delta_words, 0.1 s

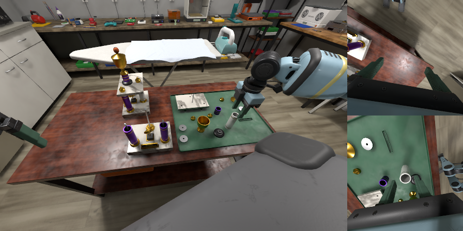R 288 381 355, 0 100 0, 7 0 -100, 48. L -386 263 111, 0 100 0, -90 0 -44, 110. Base. Head -26 49. Camera 509, 0 76 65, 100 0 0

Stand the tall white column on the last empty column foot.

R down 28 near 1 tipaway 1 L right 0 B500500500
